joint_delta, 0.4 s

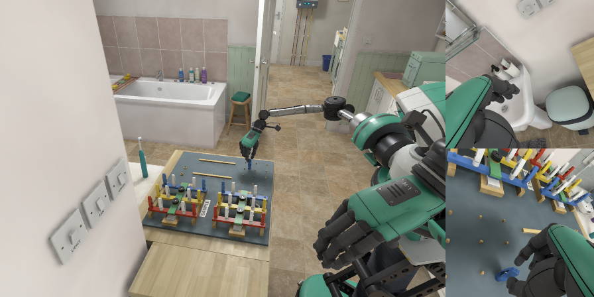R joints 52 88 -54 84 120 -58 -56, 468 -490 76, -1 0 -100, 76 65 0, 8, tips 15 30 124, 15 63 125, 7 43 74, -10 40 66, -21 39 60. L joints 118 58 -55 86 -100 111 -157, 472 346 483, 0 0 -100, -100 0 0, 96, tips 15 12 123, 21 -106 124, 4 -106 125, -13 -107 122, -28 -104 102. Torso joints 251. Base. Camera 707 603 831, -8 -84 -53, -100 9 1

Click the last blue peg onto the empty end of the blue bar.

R492496495498502512495492t500505500i501492500m500500500r500500500l500500500 B500500500
